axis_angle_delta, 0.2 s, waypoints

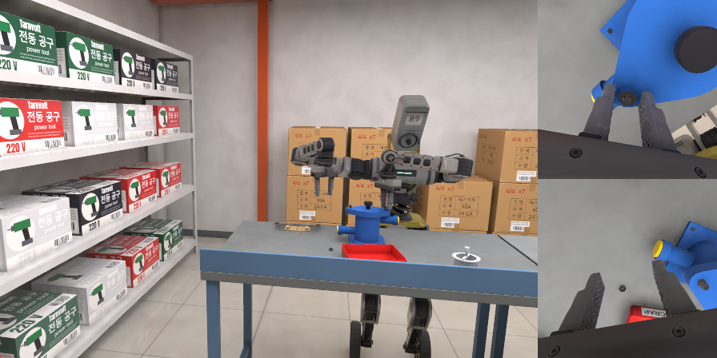R 389 -356 1047, 0 0 -100, -59 80 0, 52. L 376 -93 1002, 0 0 -100, -80 -60 0, 26. Base. Camera 2009 -240 1384, -96 -21 -17, -22 98 1

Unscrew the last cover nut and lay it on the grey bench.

right position: 0.0 0.0 0.0
left position: 0.0 0.0 0.0; rotation: -0.06 0.01 -1.00 1.4
